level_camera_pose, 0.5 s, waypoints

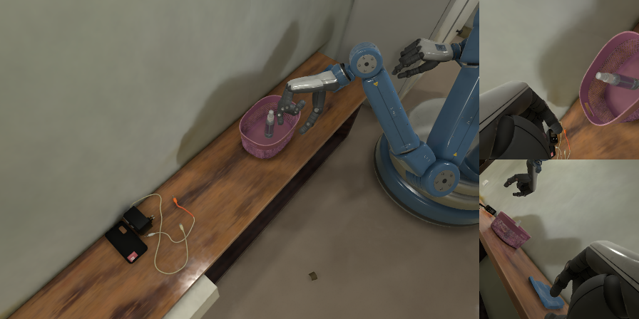R 665 950 1062, -64 77 7, -77 -64 -5, 12, tips 21 43 176, 31 90 178, 2 62 106, -14 57 94, -30 55 84. L 160 794 656, -29 82 -49, 87 2 -48, 32, tips 21 -30 177, 22 -104 178, 9 -62 105, -14 -57 94, -30 -55 85. Camera 1038, 0 84 55, 100 1 0
R666738516436577507423436495012t500500500i500500500m500500500r500500500l500500500 L540699414471582451587502452032t500500500i500500500m500500500r500500500l500500500

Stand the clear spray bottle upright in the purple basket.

done
